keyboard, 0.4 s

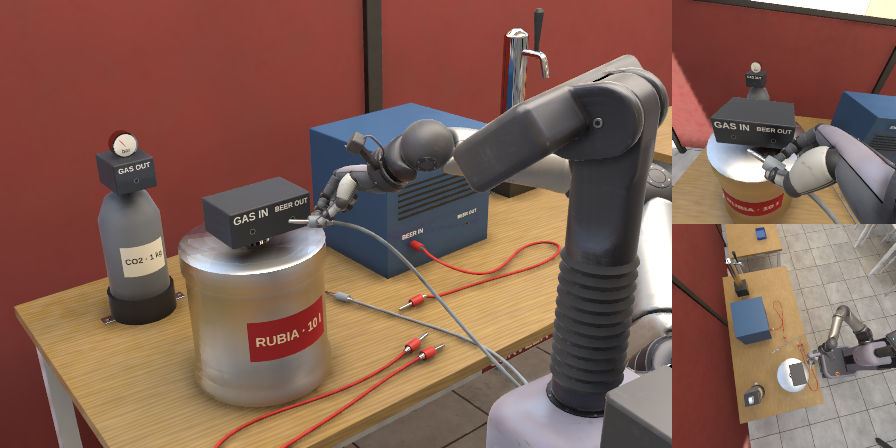R -40 441 1014, -64 75 -18, -28 0 96, 4, tips 14 28 104, 13 51 105, 6 38 53, -8 36 47. Base. Camera 749, -2 41 91, 100 4 0

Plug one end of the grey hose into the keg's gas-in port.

> a4 f1 s7 k3 e7 l1 x4
